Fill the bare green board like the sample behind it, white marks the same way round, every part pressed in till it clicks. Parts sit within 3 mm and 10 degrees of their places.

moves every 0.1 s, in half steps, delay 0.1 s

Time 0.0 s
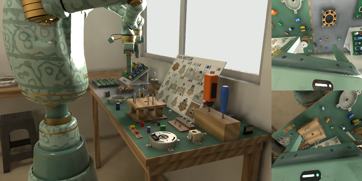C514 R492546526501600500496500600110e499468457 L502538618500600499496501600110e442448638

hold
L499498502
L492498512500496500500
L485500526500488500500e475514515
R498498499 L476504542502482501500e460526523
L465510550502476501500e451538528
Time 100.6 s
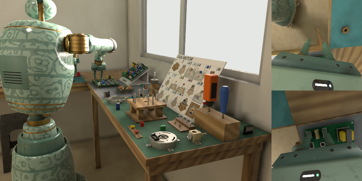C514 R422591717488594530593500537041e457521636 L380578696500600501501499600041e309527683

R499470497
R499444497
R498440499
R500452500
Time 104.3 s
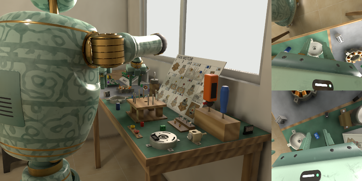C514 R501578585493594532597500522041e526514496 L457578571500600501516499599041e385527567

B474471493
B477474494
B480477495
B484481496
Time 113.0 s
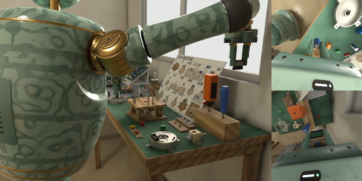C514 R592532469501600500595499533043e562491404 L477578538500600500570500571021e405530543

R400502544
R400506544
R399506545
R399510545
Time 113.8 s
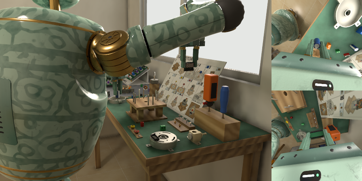C514 R551540487501600500595499533043e562491416 L477578538500600500570500571021e405530543

R459592516
R479578508
R492554503
R497528501
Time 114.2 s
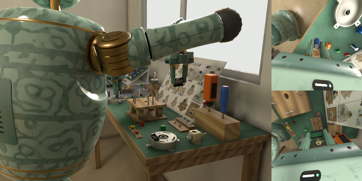C514 R546556490501600500594499533043e564499420 L477578538500600500571500571021e405530543

hold
hold
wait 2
B501502500
B503504499
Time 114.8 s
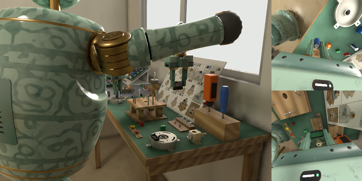C514 R545557490500600501594499533043e564499420 L477578538500600500571500571021e405530544

L498500499 B504506499
B506508499
B507510498
B508512497
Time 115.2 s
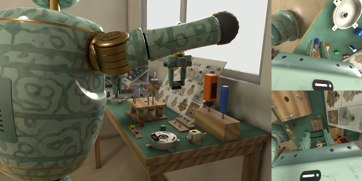C514 R544557493500600501595499532043e562499423 L475578542500600500571500570021e403530548

B509514497
B511516497
B512518497
B514520497
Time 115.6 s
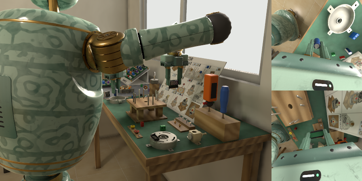C514 R541557500500600501595499531043e558499429 L473578549500600500572500570021e401530555

B515521497
B516522496
B516524495
B517526495
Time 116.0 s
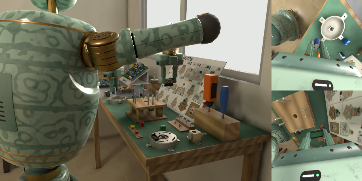C514 R537558509500600501595500530043e553499439 L469578559500600500573500569021e398530566

B519527495
B520528495
B520530495
B521531495
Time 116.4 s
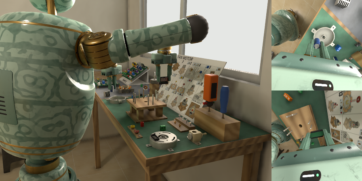C514 R532558521500600501596500529043e547499450 L465578572500600500574500568021e393530580

B522532494
B523532494
B523533494
B523534494
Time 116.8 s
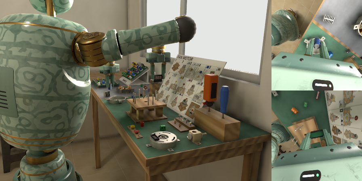C514 R527558535500600501596500527043e540499464 L461578587500600500575500566021e389530597

B523534494
B524534494
B525535494
B525536494
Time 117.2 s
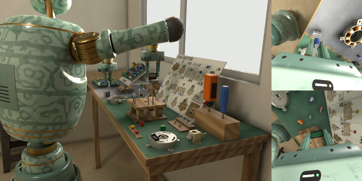C514 R521557550500600501597499525043e533499478 L456578603500600500576500565021e385530614

B524536494
B524535493
B524534493
B524534494
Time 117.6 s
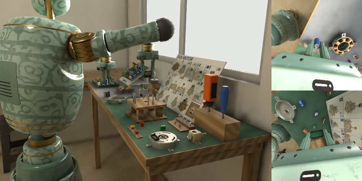C514 R515557565501600501597499523043e527499493 L452578620500600500577500563021e380530632

B524534494
B523534494
B523533494
B522532494
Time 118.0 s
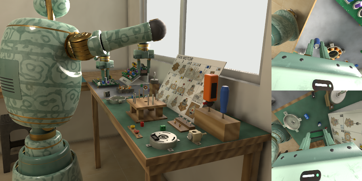C514 R510557580500600500598499522043e520499508 L448578636500600500578500562021e377530649

B521531495
B521531495
B521530495
B519528495
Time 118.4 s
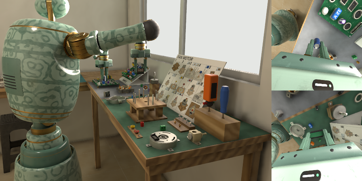C514 R506557593501600500598499520043e515499521 L444578650500600500579500561021e374530665

B518526495
B517525495
B517524496
B516522496
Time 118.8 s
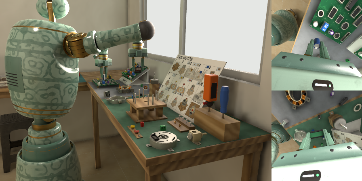C514 R503557604500600500598499519043e510499532 L442578662500600500580500560021e371530678

B514520496
B512519497
B512517497
B511515497
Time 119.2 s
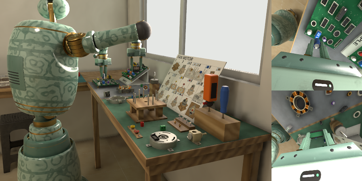C514 R500557613501600500598499517043e507499541 L440578671500600500581500559021e370530688

B509514498
B507512498
B506509498
B505507499
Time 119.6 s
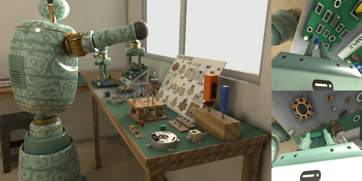C514 R499557618501600500599499517043e505499546 L439578677500600500581500558021e369530694

B504505499
B503503499
hold
hold
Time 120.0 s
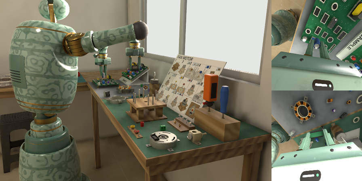C514 R499557620500600500599499517043e505499547 L439578679500600500581500558021e369530696

hold
R486504520 L505500504500524500500
R472512542 L512500508500548500500
R461516559 L516502512500566500500
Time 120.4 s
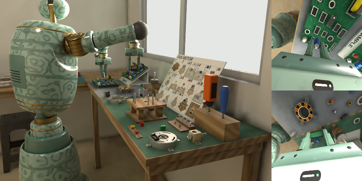C514 R496559624501600500599499517043e505499552 L440578679500600500591500543021e370532695

R454518569 L520500514500578500500
R451520572 L520502514500584500500
R453520571502500501500 L522502515500586500500
R462516557 L522502515500586500500e520526481
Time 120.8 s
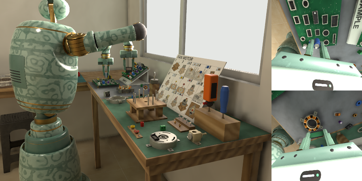C514 R486563639500600500599500517043e503501569 L445579683500600499598500482021e374536691

R472510540 L520500514501584498500e521526479
R485504522 L520502514503584499500
L520504514502584501500
L519510511500578500500
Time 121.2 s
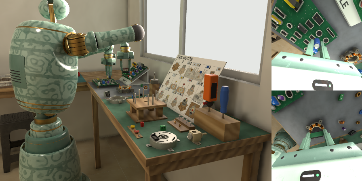C514 R482565645500600500599500517043e501502576 L449580686500600500568500427021e379540687

L517514510500566500500
L512520508500548500500
L505522504501530498500
L502514501501514498500
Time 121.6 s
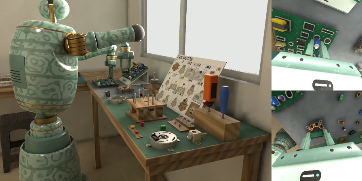C514 R482565645500600501599500517043e501502575 L452584688500600500536500407021e381544683

L500504500
hold
hold
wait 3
L498508499
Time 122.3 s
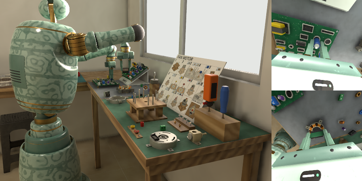C514 R482565645500600501599500517043e501502575 L452585688500600500534500406021e381544683

L498518499
L497522496
L495520496500502500500
L495516497
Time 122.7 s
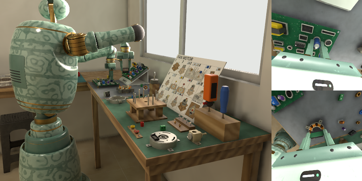C514 R482565645500600501599500517043e501502575 L452589688500600500534500406021e380547682

L498514499
L498512499
hold
hold
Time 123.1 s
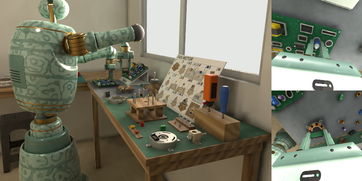C514 R482565645500600501599500517043e501502575 L452590688501600500534500406021e380547682

L498520499
L496526498
L497526496
L497524496
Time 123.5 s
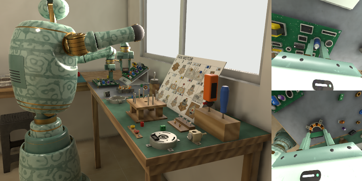C514 R482565645500600501599500517043e501502575 L452590688501600500534500406021e380547682

L499510497
L499496497
L499492497
hold
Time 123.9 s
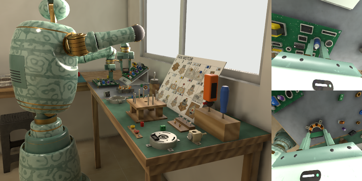C514 R482565645500600500599500517043e501502575 L452590688501600500534500406021e380548682

hold
hold
L499492497502500501514
hold
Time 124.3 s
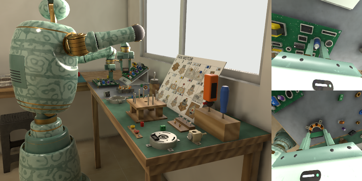C514 R482565645500600500599500517043e501502575 L452590688501600500534500406034e380547682

hold
L500500500499500502500
L498496499499498502500
L493470497500490500500
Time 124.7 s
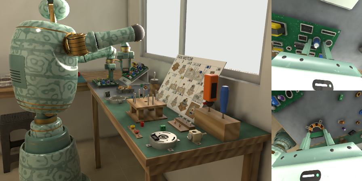C514 R482565645500600500599500517043e501502575 L452589687500600500534500406035e380547682

R496500503500504500500 L486446496500478500500
R488506521500522500500 L472444489500450500500
R479516541500542500500 L456458481500424500500
R467524560500560500500 L446478479498412499500
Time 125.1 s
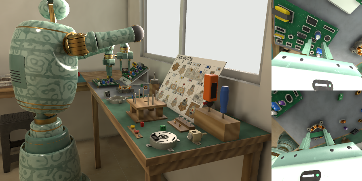C514 R480567650500600500600500500043e499504580 L446578685500600501565500424035e375540689

R460528572500572500500 L446492479498410499500
R460530576500578500500 L446500479500410500500
R460530576501580498500 L447502477500410500500
R459532578501578498500 L447502477498408499500e456482523
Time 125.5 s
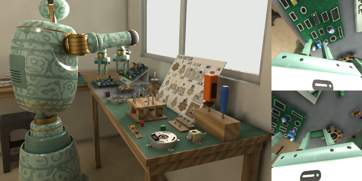C514 R472573666500600499584500445043e490510597 L434578681501600501598500481035e364535696

R460532576501576498500 L446502479497408501500
R463536569501570498500 L446502479497410501500
R468538558503560499500 L450502479500414500500
R479536539503542499500 L460502481500432500500
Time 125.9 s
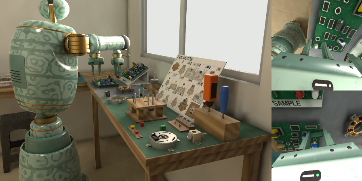C514 R464581681500600499545499411043e477518611 L423578676500600501588499547035e355530701

R488530521502524501500 L473500487498454499500
R497516507 L487500494497476501500
R499504502501502498500 L496500498499492502500
hold
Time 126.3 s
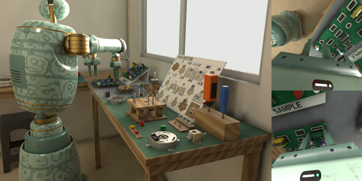C514 R462586684500600500535500406043e473521613 L420578675500600500576500565035e352528702

R501498498500500500500 L499498497
hold
hold
R498500499
hold
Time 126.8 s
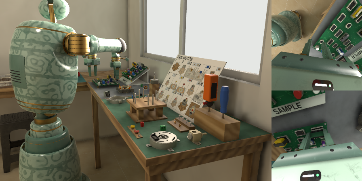C514 R462586684500600500535500406043e473521613 L419578675500600500576500565035e352527702

hold
hold
R505508498
R508518497
R504522497
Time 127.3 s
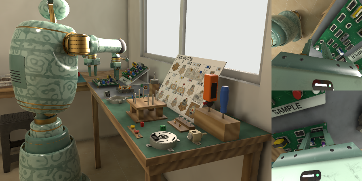C514 R463587684500600500535500406043e473522613 L419578675500600500576500565035e352527702

R496518498
R495516497
R499516497
R499510497 L500500500
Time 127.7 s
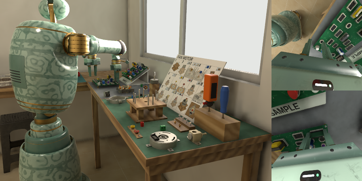C514 R463591684501600500535500406043e473524613 L419578674500600500576500565035e353527702

hold
hold
hold
R499518497
R499526497
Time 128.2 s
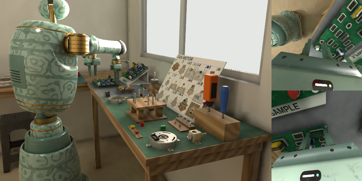C514 R463591684501600500535500406043e473524613 L419578674500600500576500565035e352527702

R499528497
R499526497
R499512497
R499498497
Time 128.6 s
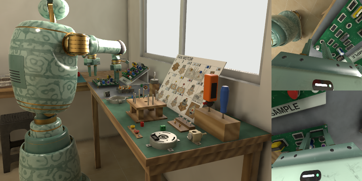C514 R463591684501600500535500406043e473524613 L419578674500600500576500565035e352528702

R498494499
hold
hold
hold
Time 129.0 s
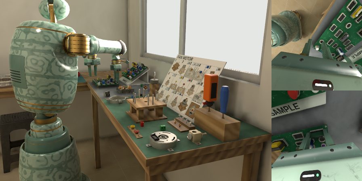C514 R463591684501600500535500406043e473524613 L420578675500600500576500565035e353527702

R499494497499500502513
hold
hold
R500500500
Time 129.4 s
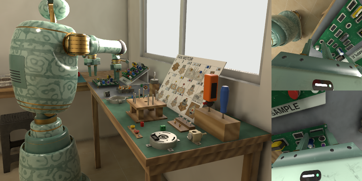C514 R463590683500600500535500406056e473523613 L419578675500600500576500565035e352527702

R500496500 L501500498500496500500
R499472497 L504498495500480500500
R499444493500502500500 L511498492501462498500
R501424483500508500500 L516498485501446498500
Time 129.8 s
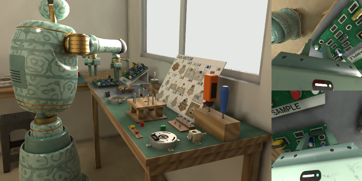C514 R463584683500600500534500406056e475520612 L421578674500600500565500576035e354526702

R503414470500514500500 L518498484500438500500e524488496
R508414455500524500500 L516500485500446500500
R507422442500532500500 L511500490500460500500
R508436426498538499500 L505498494500478500500
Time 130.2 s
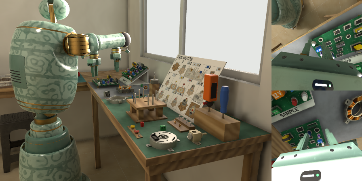C514 R464566674500600501518501402056e484509604 L424578671500600500531500595035e358523701

R510450418497542501500 L501498498500492500500
R508466431497536501500
R506478450497526501500
R501490474497514501500
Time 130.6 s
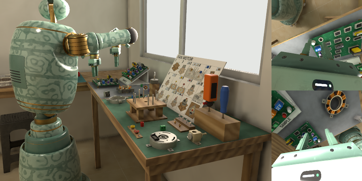C514 R466558660500600500492500400056e493505592 L424578671500600500527500596035e358523701

hold
R499500497500500500500
hold
hold
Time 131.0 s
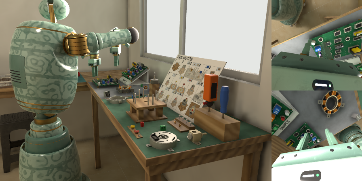C514 R466558659500600500491500400056e493505592 L424578671500600500528500596035e358523701

hold
B499496494
B498490483
L503498495 B496482470
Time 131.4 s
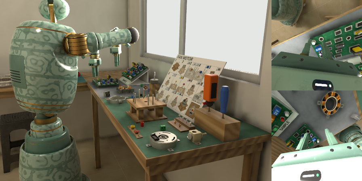C514 R469558655500600500488500401056e495505587 L427578668500600500530500595035e363523699

B494475459
B492469449
B490463440
B489459433
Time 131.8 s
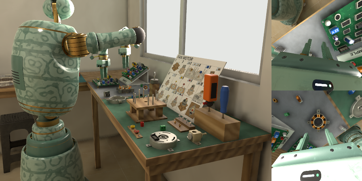C514 R489558627500600500474500404056e504505556 L450578646500600500544500590035e390523687

B488456428
B488455425
B487454424
B487454425
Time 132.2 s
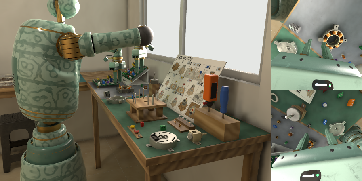C514 R508558587500600500455500411056e509505521 L473578613500600500561500580035e418523669

B488456428
B489460433
B490464440
B492468448
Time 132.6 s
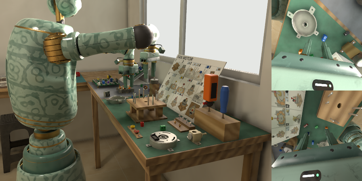C514 R519558535500600500435500424056e503505465 L492578569500600500578500563035e455523631

B494474458
B496481469
B497489481
hold
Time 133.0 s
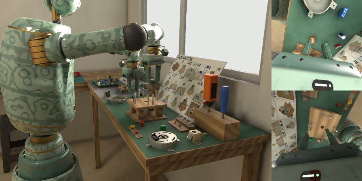C514 R520558512500600500428500431056e497505444 L497578549500600500584500555035e466523615

R498498504
hold
hold
hold
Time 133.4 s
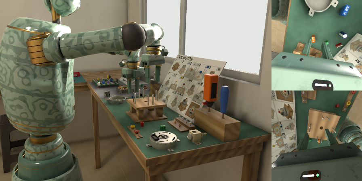C514 R520558513500600500428500431056e497505444 L496578549500600500584500555035e466523615

hold
hold
R489500473500504500477 L501526483500476500500
R476502442500510500500 L503550466500456500500
